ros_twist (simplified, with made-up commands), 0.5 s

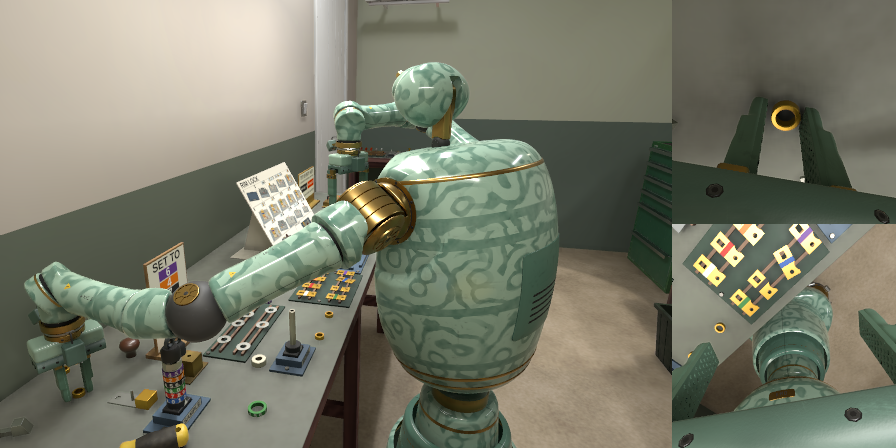R 407 -63 270, 0 0 -100, 0 -100 0, 110. L 456 637 14, 0 0 -100, 1 -100 0, 27. Base. Camera -368 798 558, 66 -69 -30, -72 -69 0

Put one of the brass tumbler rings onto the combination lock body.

right_twist: {linear: {x: 0.000, y: 0.000, z: 0.000}, angular: {x: 0.00, y: 0.00, z: 0.00}}
right_gripper: {position: 0.110}
left_twist: {linear: {x: 0.001, y: 0.001, z: 0.071}, angular: {x: 0.00, y: 0.00, z: 0.00}}
left_gripper: {position: 0.000}
cmd_vel: {linear: {x: 0.000, y: 0.000}, angular: {z: 0.000}}
